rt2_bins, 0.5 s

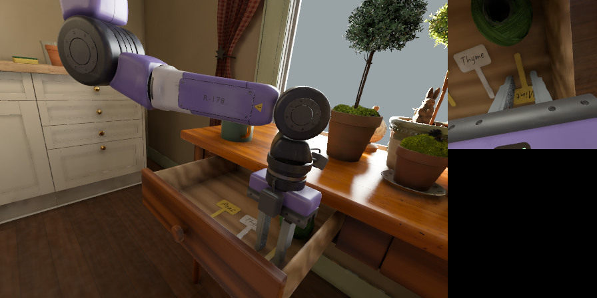R 226 -347 22, 0 0 -100, -71 -70 0, 30. Camera -81 -236 321, 94 -2 -33, 1 -100 9

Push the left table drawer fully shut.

0 116 151 199 117 105 127 233
